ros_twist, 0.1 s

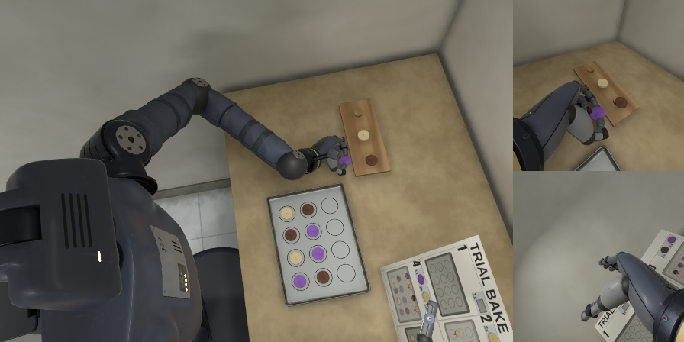R 556 -246 370, 81 56 17, 55 -83 11, 96, tips 15 -12 123, 21 106 124, 4 106 125, -13 107 122, -28 104 102. L 562 216 45, 54 -33 -78, -43 -90 8, 14, tips 17 -25 107, 17 -65 108, 6 -43 70, -10 -41 61, -21 -40 56. Camera 320 -185 1091, -1 40 -92, 95 -27 -12

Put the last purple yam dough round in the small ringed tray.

right_twist: {linear: {x: 0.000, y: 0.000, z: 0.000}, angular: {x: 0.00, y: 0.00, z: 0.00}}
right_gripper: {position: 0.096}
right_thumb: {thumb_x: 0.000, thumb_y: 0.000, thumb_z: 0.000}
right_index: {index_x: 0.000, index_y: 0.000, index_z: 0.000}
right_middle: {middle_x: 0.000, middle_y: 0.000, middle_z: 0.000}
right_ring: {ring_x: 0.000, ring_y: 0.000, ring_z: 0.000}
right_little: {little_x: 0.000, little_y: 0.000, little_z: 0.000}
left_twist: {linear: {x: -0.150, y: -0.173, z: -0.037}, angular: {x: 0.45, y: 0.11, z: -0.25}}
left_gripper: {position: 0.013}
left_thumb: {thumb_x: 0.000, thumb_y: 0.000, thumb_z: 0.000}
left_index: {index_x: 0.000, index_y: 0.000, index_z: 0.000}
left_middle: {middle_x: 0.000, middle_y: 0.000, middle_z: 0.000}
left_ring: {ring_x: 0.000, ring_y: 0.000, ring_z: 0.000}
left_little: {little_x: 0.000, little_y: 0.000, little_z: 0.000}
